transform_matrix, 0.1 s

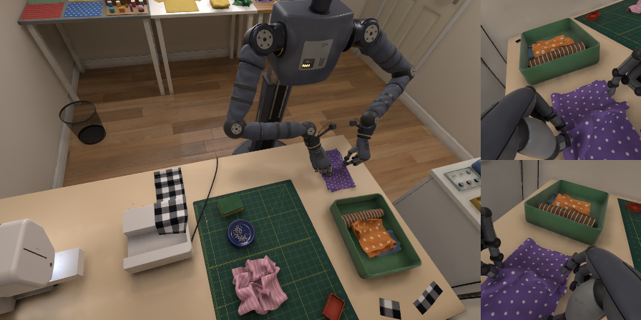R 416 48 793, 1 45 -89, 100 -3 0, 44, tips 15 6 124, 15 87 125, 6 44 74, -10 40 66, -21 39 59. L 421 160 797, 0 -38 -92, -100 3 -1, 0, tips 17 -35 125, 17 -49 125, 6 -45 62, -10 -43 56, -22 -42 51. Base. Camera 874 -573 1677, -54 23 -81, 28 96 8
right matrix: 0.025 1.000 0.009 0.416 0.892 -0.027 0.450 0.048 0.450 -0.003 -0.893 0.793; gripper: 0.044; thumb: 0.015 0.006 0.124; index: 0.015 0.087 0.125; middle: 0.006 0.044 0.074; ring: -0.010 0.040 0.066; little: -0.021 0.039 0.059
left matrix: -0.027 -1.000 -0.003 0.421 -0.923 0.026 -0.385 0.160 0.385 -0.008 -0.923 0.797; gripper: 0.000; thumb: 0.017 -0.035 0.125; index: 0.017 -0.049 0.125; middle: 0.006 -0.045 0.062; ring: -0.010 -0.043 0.056; little: -0.022 -0.042 0.051
base: 0.000 0.000 0.000

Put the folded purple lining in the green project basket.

right matrix: 0.024 1.000 0.011 0.418 0.885 -0.027 0.465 0.051 0.465 -0.001 -0.885 0.789; index: 0.014 0.087 0.125; ring: -0.010 0.041 0.066
left matrix: -0.028 -1.000 -0.002 0.422 -0.917 0.026 -0.398 0.159 0.398 -0.009 -0.917 0.798; thumb: 0.018 -0.059 0.116; index: 0.021 -0.027 0.114; middle: 0.006 -0.045 0.063; little: -0.021 -0.041 0.051
